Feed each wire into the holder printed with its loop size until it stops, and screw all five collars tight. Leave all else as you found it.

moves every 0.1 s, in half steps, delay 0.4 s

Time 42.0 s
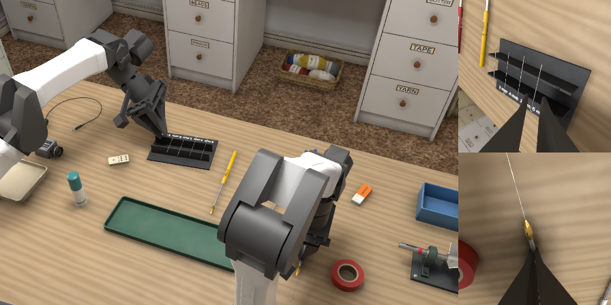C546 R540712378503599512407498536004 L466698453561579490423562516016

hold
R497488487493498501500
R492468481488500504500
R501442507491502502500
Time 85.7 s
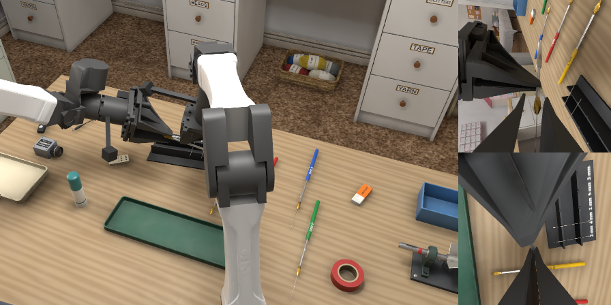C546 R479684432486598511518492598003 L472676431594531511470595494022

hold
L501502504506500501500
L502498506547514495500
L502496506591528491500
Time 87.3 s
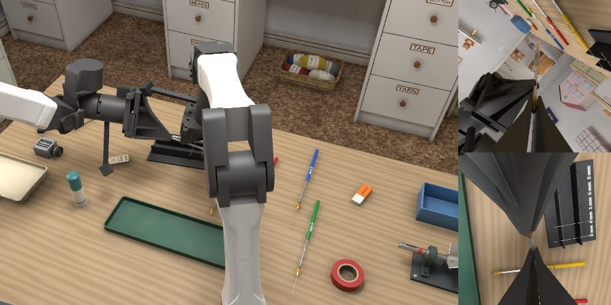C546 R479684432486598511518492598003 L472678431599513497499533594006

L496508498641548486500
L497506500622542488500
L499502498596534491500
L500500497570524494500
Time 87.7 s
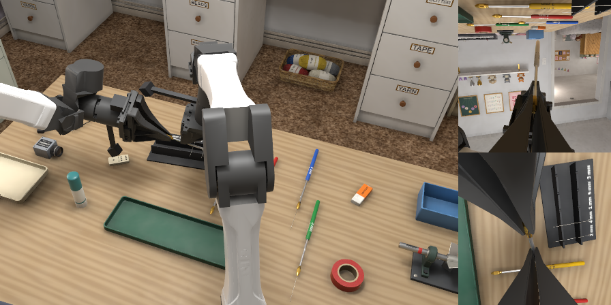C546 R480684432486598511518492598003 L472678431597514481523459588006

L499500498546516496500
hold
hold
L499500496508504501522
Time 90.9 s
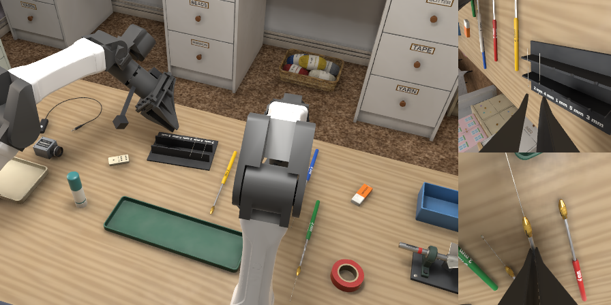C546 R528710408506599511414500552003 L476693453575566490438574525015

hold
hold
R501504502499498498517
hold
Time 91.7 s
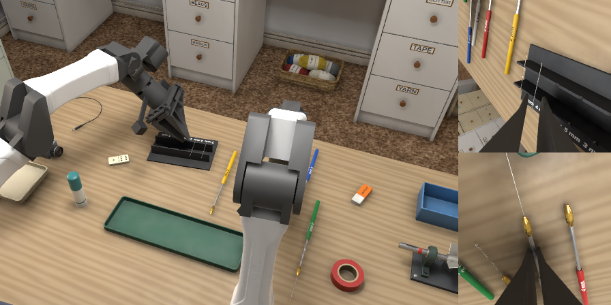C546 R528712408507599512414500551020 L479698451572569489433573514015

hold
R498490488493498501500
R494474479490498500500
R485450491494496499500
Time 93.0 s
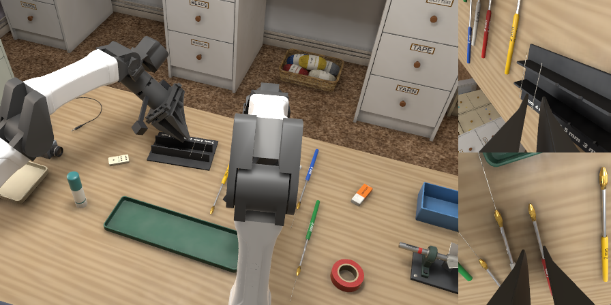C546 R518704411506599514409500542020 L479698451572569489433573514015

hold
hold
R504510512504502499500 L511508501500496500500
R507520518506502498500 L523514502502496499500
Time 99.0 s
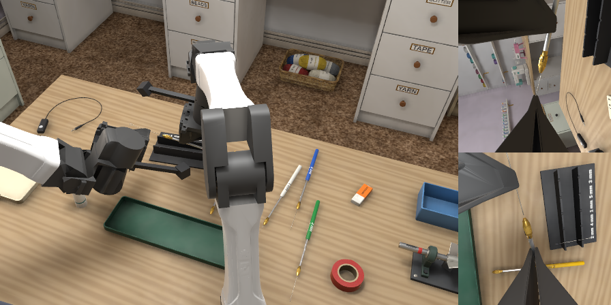C546 R479683432487599511517492598003 L460673432502519598472594482000

hold
L506504501499504498500
L507506502496506498500
hold
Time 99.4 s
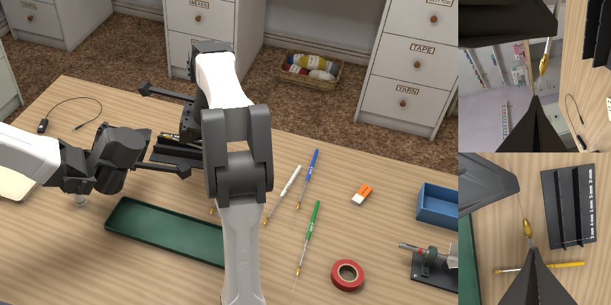C546 R479683432487599511517492598003 L461673432502519598472594482000

hold
hold
L504502499
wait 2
L504502499501500502500
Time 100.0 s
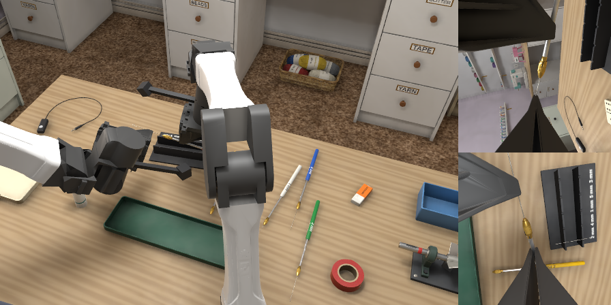C546 R479683431487599510517492598003 L461674432504520598472594481000

L506502501
L509502498
L510500500503498503500
L510502500
L510502500
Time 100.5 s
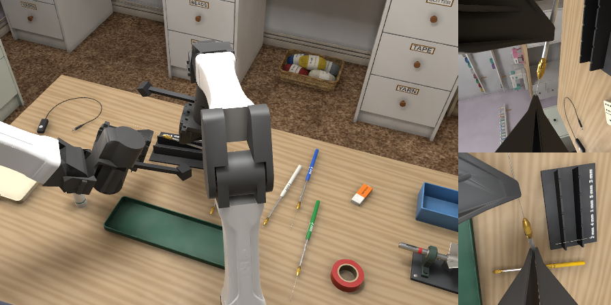C546 R479683432487599510517492598003 L461674432505521598472594481000

L508502501
L508502501
hold
hold
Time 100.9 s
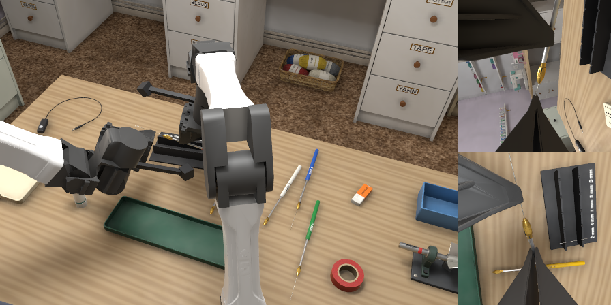C546 R479683432487599510517492598003 L463674432505520598472594482000

hold
L504502499498502501526
hold
hold
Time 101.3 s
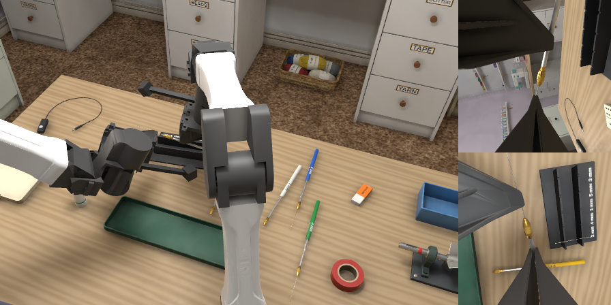C546 R479683432488599510518492598003 L464674432503519598472594482000

hold
L507504497497506500500
L531502490492528494500
L554500484486554486500
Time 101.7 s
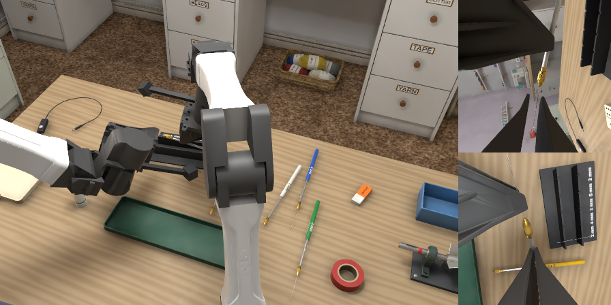C546 R479683432488599510518492598003 L464674432503519598472594482026

L555502481478578482500
L543500480472594479500
L534500475468602480500
L532502463465608479500
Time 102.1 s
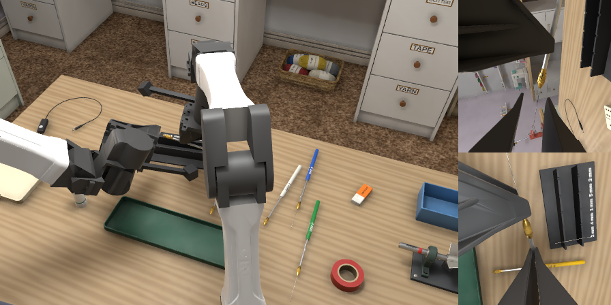C546 R479683432488599510518492598003 L465675432507521598471594482026

L535502454462610479500
L535504445457610478500
L533502442450608476500
L528504446445602477500
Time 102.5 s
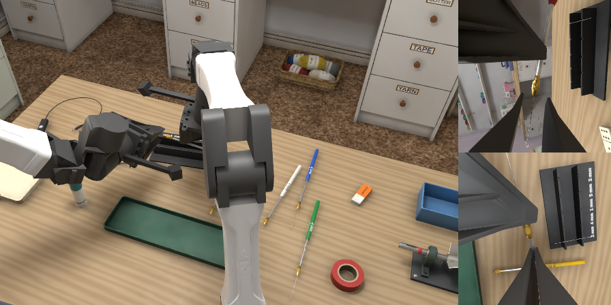C546 R479683432488599510518492598003 L466676434540531587472594479026

L522510457442590480500
L516514466444576481500
L510514474453558487500
L505512478463540489500
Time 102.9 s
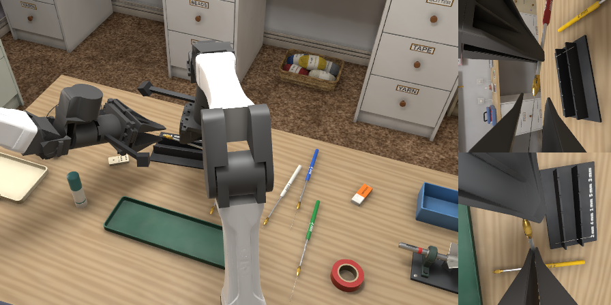C546 R479683432488599510518492598003 L469676434575536556473593475026

L501508479474526493500
L500504482
L501500486489510499500
hold
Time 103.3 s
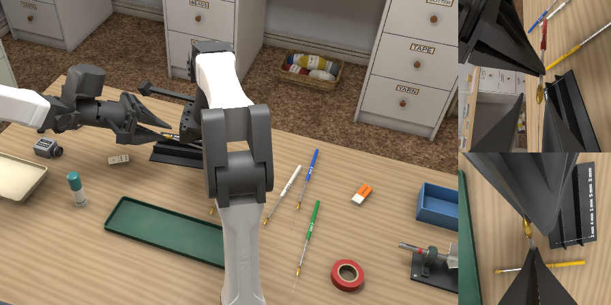C546 R479683432488599510518492598003 L471677434590538521471589464026

hold
hold
L497502493498502501500
L494498492503500503474
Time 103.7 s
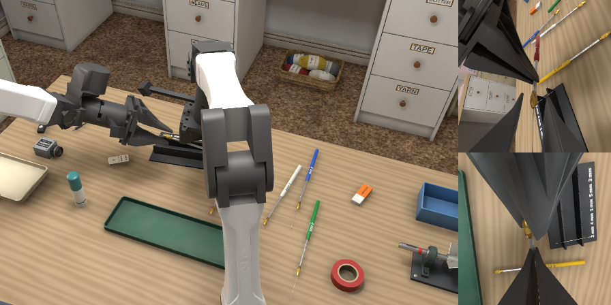C546 R479683432488599510518492598003 L472678432592536511470587461026

L492498491
hold
L496500495
L499500498508502501500
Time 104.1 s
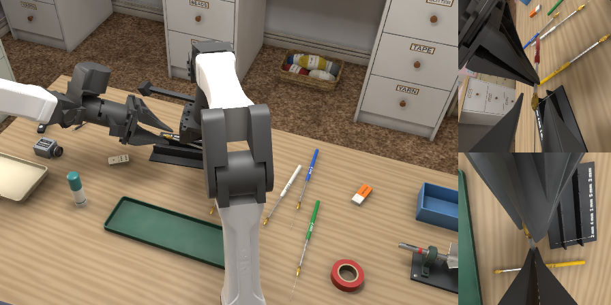C546 R479683432488599510518492598003 L472677432593537510470587460025

L500494500543514496500
L500490503585526490500
L501490502622538486500
L501490502649546484500
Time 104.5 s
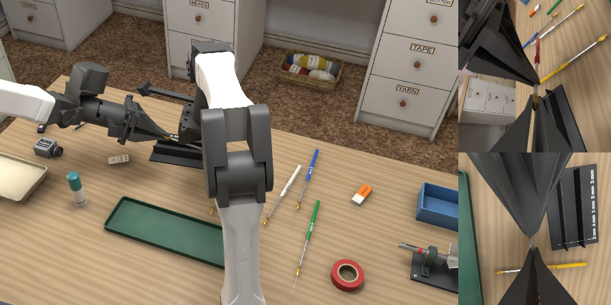C546 R478683431487599510517493598003 L471677431592537511470587461006

L502490499664552483500
L502492499671554482500
L500494500674554482500
L500498500675554481500
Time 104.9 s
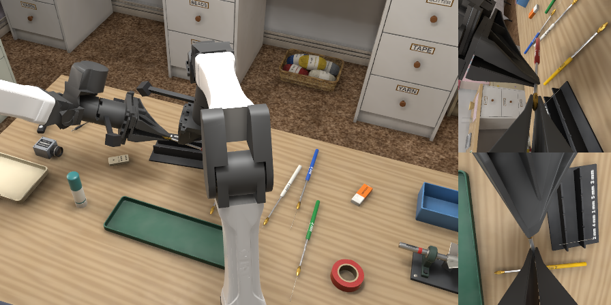C546 R478683431487599510517493598003 L471677431594531512470595491006

L499500498677556483500
L500504497677556483500
L500508497675554484500
L497512497672554484500
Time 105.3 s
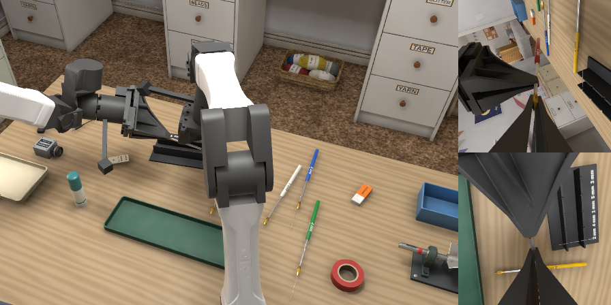C546 R478683431487599510517493598003 L471676431598517507483576563006

L496514498666552486500
L496516498659550486500
L497514500645544488500
L497512500629540490500
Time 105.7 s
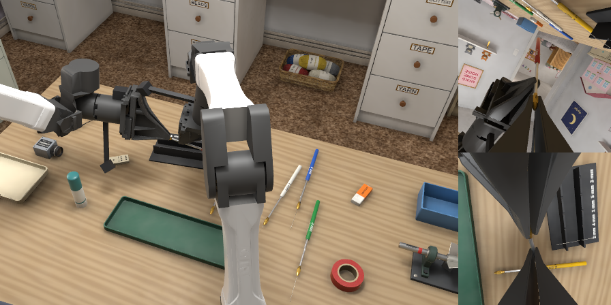C546 R479683431487599510518493598003 L471676430599509491508510599006

L498508501605530492500
L500504503579522495500
L500504503552514497500
hold
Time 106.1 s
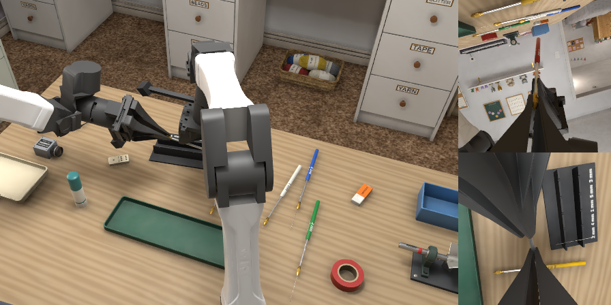C546 R479683432487599510518492598003 L471677430596513477526441577006

L497502503
hold
hold
L498502501
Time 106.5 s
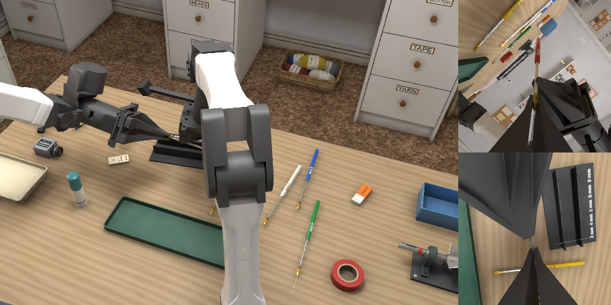C546 R479683432487599511518491598003 L472677430594519472531417547006

L498502501501498502516
hold
hold
hold
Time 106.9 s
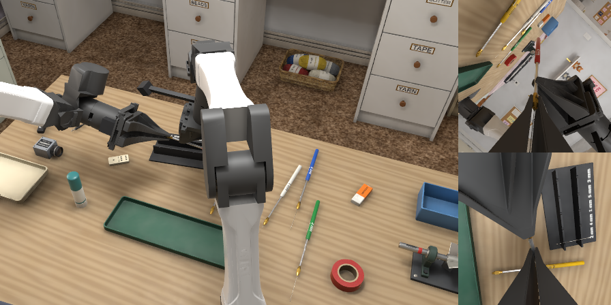C546 R479683432487599511518491598003 L471677430594520472531415542006

L500496503487494503500
L499490506455484505500
L501486507417474509500
L501484504385464511500
L501486502362456511500
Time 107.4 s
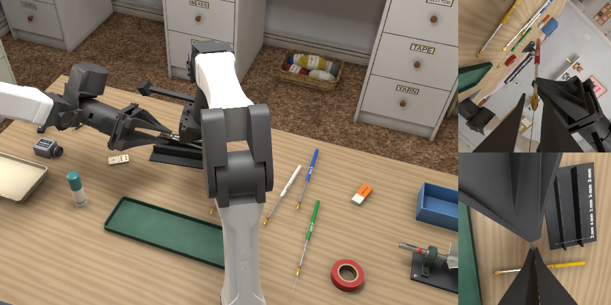C546 R479683432487599511518492598003 L471677430594520472531415542022

L502492499345450515500
L502496499334446514500
L503498500326444515500
L501498502322442516500
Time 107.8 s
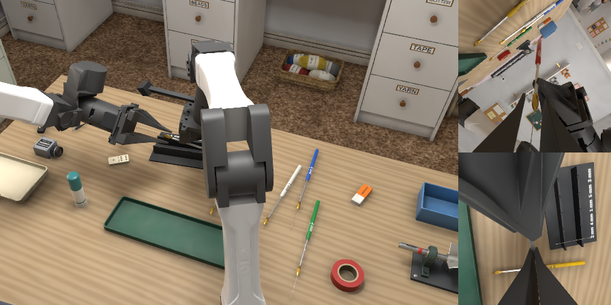C546 R479683432487599511518492598003 L471677431596516475529435570022

L503498503319440516500
L503496503318440517500
L502496506318438517500
L502500506317440520500
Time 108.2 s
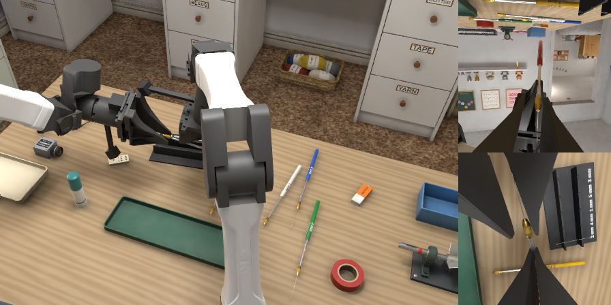C546 R479683432487599511518492598003 L471678430599511489511501599022

L501506507319440521500
L501508507329444521500
L499510508345450518500
L499510508370456515500
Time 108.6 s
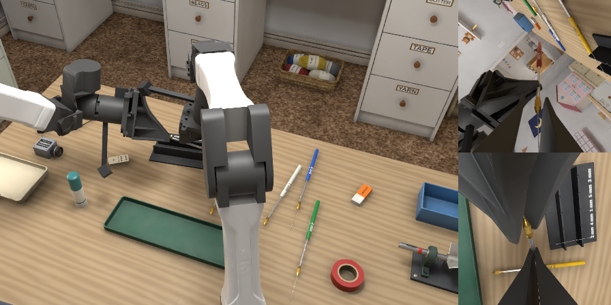C546 R479683432487599511518492598003 L471676430599515504486571569022

L499510508402466513500
L501508507431476510478
L499508506
hold
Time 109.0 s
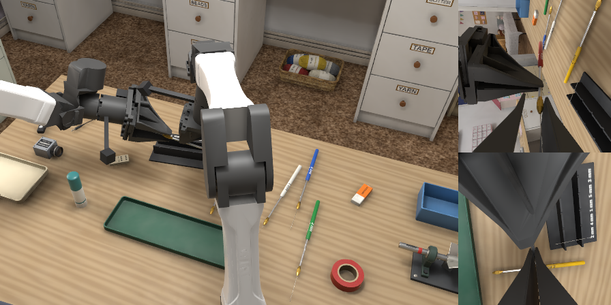C546 R479683432487599511518492598003 L472676431595528511472596500022

hold
L501498504512502498500
L502494506553514493500
L502492506596528489500
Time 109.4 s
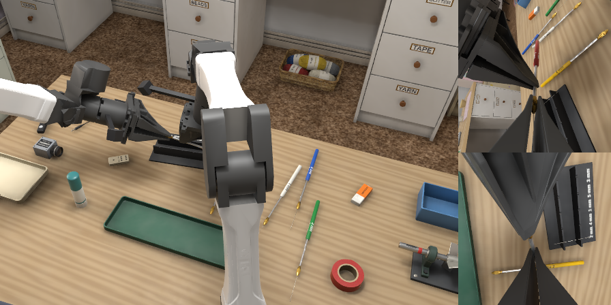C546 R479683432487599511518491598003 L471677431593536510469589466006

L502492506634540484500
L503490503657548483500
L501490502670552480500
L501490502674554480500
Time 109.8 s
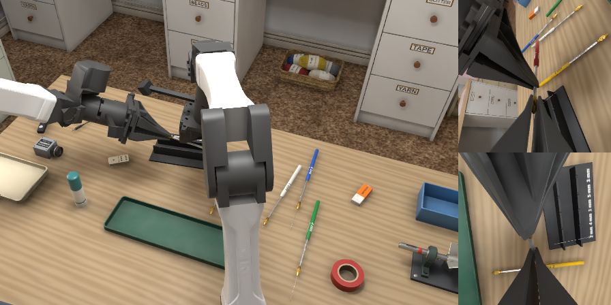C546 R479683432487599511518491598003 L471677431593535510469590470006

L500490503678554479500
L500492503678554479500
L500494500678556479500
L500498500678556481500
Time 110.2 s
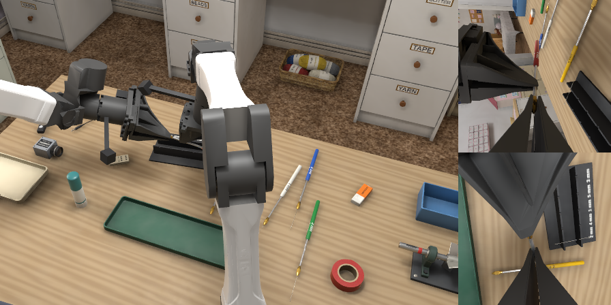C546 R479683432487599511518492598003 L471677431597523509475591534006

L499500498675556481500
L499504498673554481500
L497506497667554483500
L497506497657550483500
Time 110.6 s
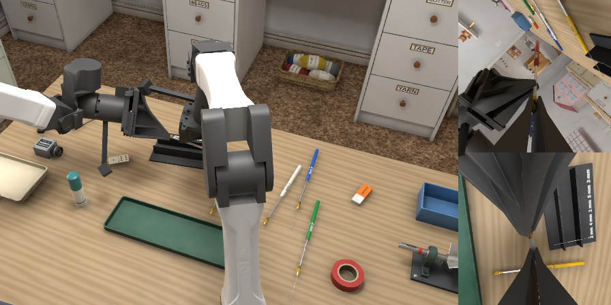C546 R479683432487599511518492598003 L471677431599512498497541591006

L499504498642546485500
L499502498621540487500
L502500499595532490500
L502498499569522493500
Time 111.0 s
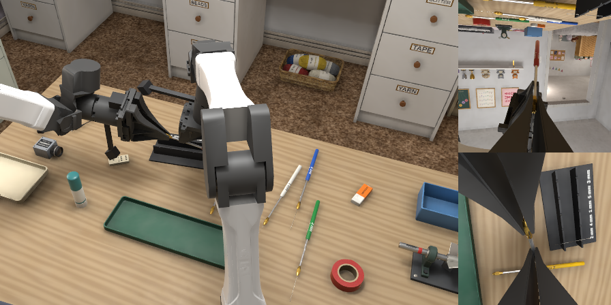C546 R478683432487599511518492598003 L471677431598512483520466592006

L500498497545516495500
hold
L500496497516506497500
hold
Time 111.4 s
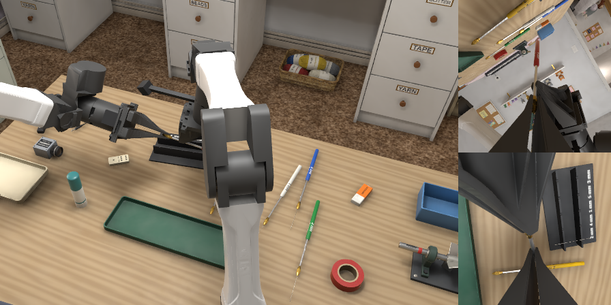C546 R478683432487599511518492598003 L471677431595518474530423556006

hold
L500496497504502499522
hold
hold
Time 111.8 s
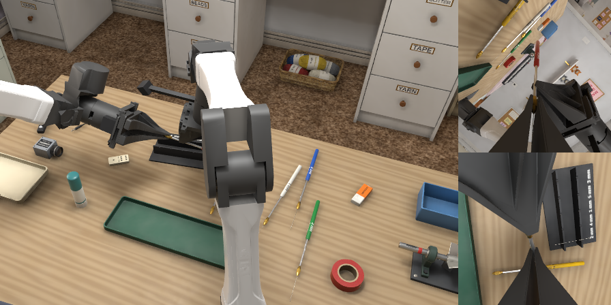C546 R479683432487599511518492598002 L471677431594521473531416544006

hold
R500502497 L492498494501504502500
R507504499500494500500 L480500488500506503500
R518508500503494500500 L456502484492506506500
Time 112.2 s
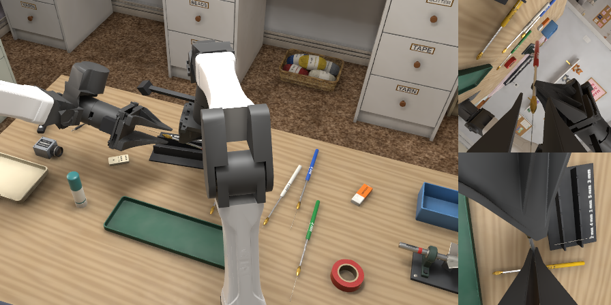C546 R479683432487599511518492598002 L471677431594521473531415543028

R534516498503492500500 L425502487480502514500
R552520494504486499500 L410508501455492524500
R569520490507474497500 L424516523425476538500
R577522484509456492500 L452526536395460549500
R576524477511434486500 L482538538373448559500
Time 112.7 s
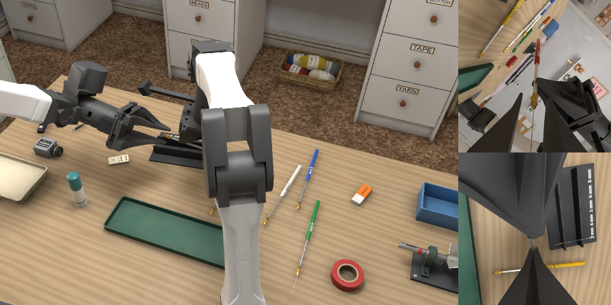C546 R480684432487599510517492598002 L468676431594522472532415542028

R574524471515414480500 L499552534357440565500
R576524467515398475500 L509556526349432568500
R580526466516386472500 L514554517346424571500
R586528469513378469500 L520550509345418569500
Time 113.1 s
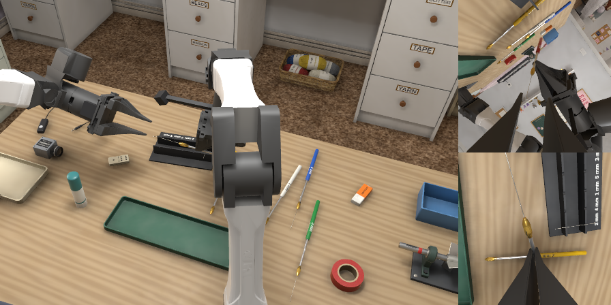C546 R491688430488599509510492599003 L459675437593526475536434566028

R594530473512372467500 L527546504345412569500
R603532481511370463500 L530544502349406568500
R604542488509380464500 L535540502352402566500
R592556500509402470500 L541538503358398564500
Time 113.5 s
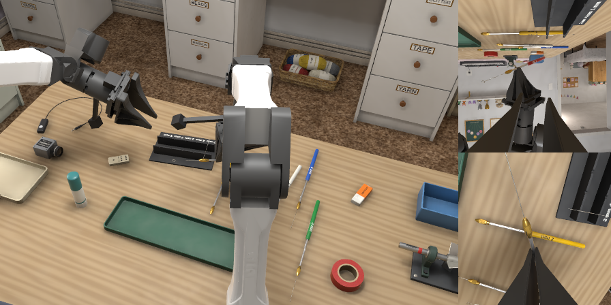C546 R501692425493599510468488594003 L463680444591537481523494597028

R573568505507428477500 L549542506367398559488
R545578502504454486500 L560544513382402552500
R524576498502472490500 L565554514403416543500
R512564496501484494500 L561566505431438533500
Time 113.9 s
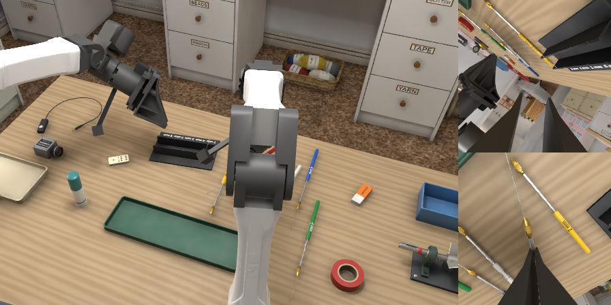C546 R514697421502599512423493564003 L470684447585551487480555581028

R507546499 L549570494
R505530503503494497500 L533558486471478516500
L522536492
L513520497
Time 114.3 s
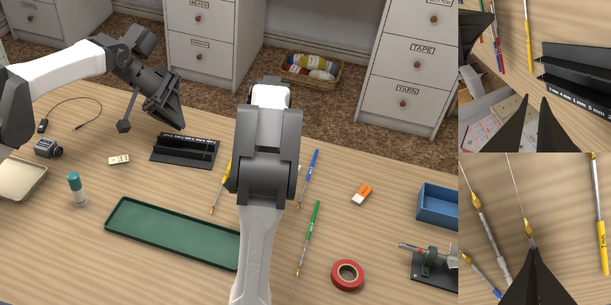C546 R520708418505599512411499545003 L480689451579561491444576532016

hold
R503506503500498500500
hold
hold
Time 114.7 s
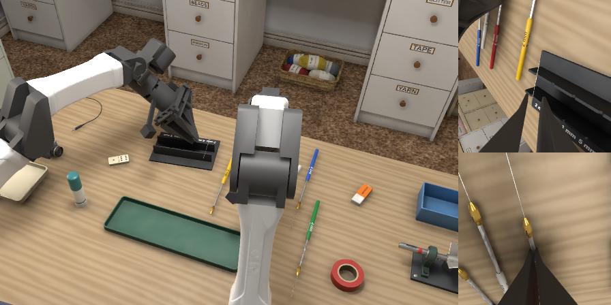C546 R520712418506599512410500543003 L485698448574566490435575514016

R501506502500498500517 L502506506501498502500
hold
L501506504
hold
